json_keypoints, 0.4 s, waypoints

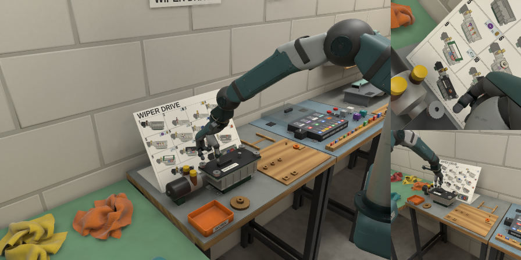R 131 670 966, -3 -20 -98, 14 97 -21, 34, tips 15 13 124, 15 80 125, 6 44 75. Base. Camera -611 208 1472, 75 52 -41, 56 -83 -4
{"arm": {"points": [135.3, 694.6, 1083.4, 127.6, 644.0, 971.6, 134.9, 696.3, 960.5], "thumb": [15.0, 13.0, 124.3], "index": [15.3, 80.2, 125.3], "middle": [6.1, 43.7, 74.6]}, "base": [0.0, 0.0, 0.000]}

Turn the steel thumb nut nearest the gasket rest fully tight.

{"arm": {"points": [196.0, 668.6, 1110.0, 183.1, 615.5, 998.9, 196.8, 673.7, 986.3], "thumb": [15.0, 10.2, 124.3], "index": [15.0, 84.3, 125.4], "middle": [6.0, 43.6, 74.1]}}
